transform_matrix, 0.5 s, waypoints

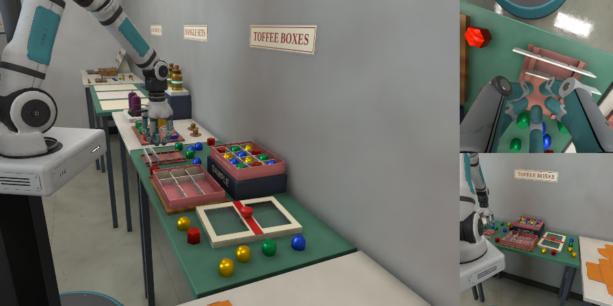R 293 365 85, 0 0 -100, 14 99 0, 24, tips 0 -20 146, 19 -6 147, 12 16 146, -12 16 147, -19 -6 146. Base. Camera 631 -782 473, -6 94 -34, 100 8 3
matrix: -0.990 0.138 0.004 0.293 0.138 0.990 -0.003 0.365 -0.004 -0.002 -1.000 0.085; gripper: 0.024; thumb: 0.000 -0.020 0.146; index: 0.019 -0.006 0.147; middle: 0.012 0.016 0.146; ring: -0.012 0.016 0.147; little: -0.019 -0.006 0.146
base: 0.000 0.000 0.000

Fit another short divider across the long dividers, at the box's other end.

matrix: -0.904 0.427 -0.001 0.263 0.427 0.904 0.005 0.407 0.003 0.004 -1.000 0.084; gripper: 0.025; middle: 0.012 0.017 0.146; little: -0.019 -0.006 0.147
base: 0.001 0.001 0.000
